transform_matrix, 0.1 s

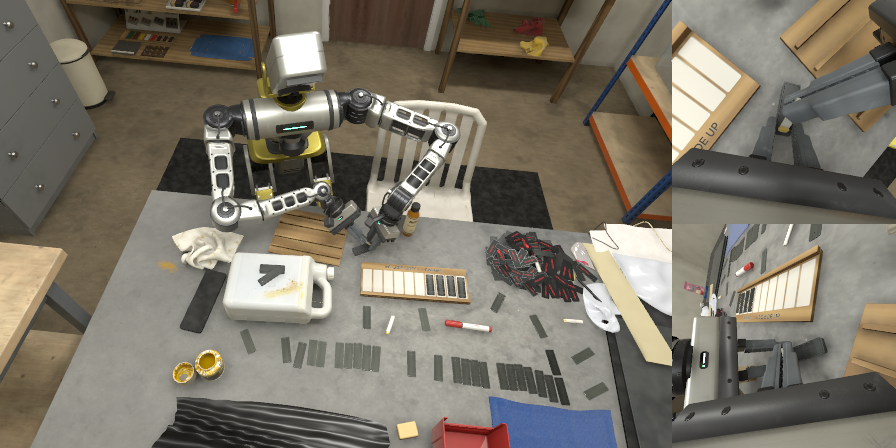R 411 153 760, 59 55 -59, 11 -78 -62, 1. L 412 184 727, 5 -34 -94, -99 -14 0, 23. Base. Camera 1090 -158 1848, -56 18 -81, 25 97 4
right matrix: 0.801 0.112 0.588 0.411 -0.296 -0.780 0.552 0.153 0.520 -0.616 -0.592 0.760; gripper: 0.001
left matrix: 0.133 -0.990 0.052 0.412 -0.928 -0.142 -0.343 0.184 0.347 -0.003 -0.938 0.727; gripper: 0.023
base: 0.000 0.000 0.000

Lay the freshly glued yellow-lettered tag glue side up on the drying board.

right matrix: 0.806 0.112 0.581 0.411 -0.291 -0.780 0.555 0.155 0.515 -0.616 -0.596 0.757; gripper: 0.000
left matrix: 0.134 -0.990 0.050 0.412 -0.928 -0.143 -0.344 0.184 0.348 0.000 -0.938 0.726; gripper: 0.000
